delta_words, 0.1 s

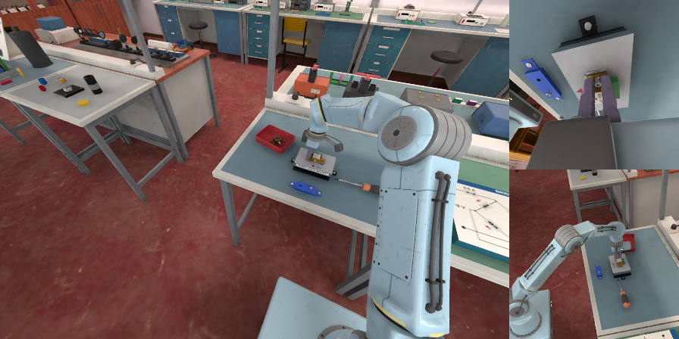R 215 530 556, -1 100 1, 43 0 90, 10. Camera 599, 0 75 67, 100 0 0

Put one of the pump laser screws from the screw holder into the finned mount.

R right 1 down 4 close 3
